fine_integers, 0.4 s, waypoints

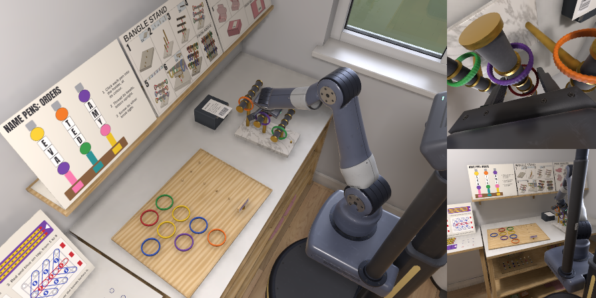R 544 -258 942, 21 -54 -81, 97 0 26, 66. Base. Camera 90 815 2078, 34 -54 -77, -85 -53 0
54445,-25793,94201,18734,17275,-2919,6578,0,0,0

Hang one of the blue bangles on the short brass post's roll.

54436,-25775,94195,18717,17268,-2931,7579,3,-14,0
